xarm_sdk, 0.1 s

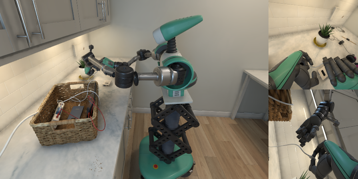R 590 -121 1096, 91 -29 -29, 41 59 69, 0, tips 17 35 106, 19 53 108, 6 45 63, -10 43 56, -22 42 51. L 580 -62 1075, -44 -60 -67, -90 29 32, 11, tips 17 -29 106, 17 -65 108, 6 -43 74, -10 -40 66, -21 -39 59. Base. Camera 236 1007 1494, 4 -88 -47, -100 -5 1
right.set_servo_cartesian([589.7, -121.2, 1096.3, 112.9, 41.0, 87.6])
right.set_gripper_position(0)
right.move_thumb(17.3, 35.4, 106.0)
right.move_index(19.0, 52.6, 107.9)
right.move_middle(6.3, 45.3, 62.6)
right.move_ring(-10.1, 43.1, 55.9)
right.move_little(-21.9, 41.7, 50.6)
left.set_servo_cartesian([580.4, -62.5, 1075.2, 154.3, -41.6, -90.4])
left.set_gripper_position(95)
left.move_thumb(17.1, -28.6, 106.0)
left.move_index(17.5, -65.1, 107.6)
left.move_middle(6.5, -43.4, 73.8)
left.move_ring(-9.7, -40.0, 66.1)
left.move_little(-21.2, -39.2, 59.3)
base.move(0.0, 0.0, 0.0)

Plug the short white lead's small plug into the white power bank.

right.set_servo_cartesian([589.7, -121.3, 1096.3, 112.9, 41.0, 87.6])
right.set_gripper_position(2)
right.move_thumb(18.5, 41.4, 103.6)
right.move_index(20.1, 46.9, 104.1)
right.move_middle(6.3, 44.5, 63.3)
right.move_ring(-10.2, 43.3, 55.8)
right.move_little(-21.5, 41.7, 50.5)
left.set_servo_cartesian([581.4, -62.5, 1074.6, 154.3, -41.6, -90.3])
left.set_gripper_position(96)
left.move_thumb(17.3, -28.3, 106.3)
left.move_index(16.9, -65.2, 107.6)
left.move_middle(6.5, -43.4, 73.9)
left.move_ring(-9.8, -40.1, 65.4)
left.move_little(-20.5, -39.3, 59.4)
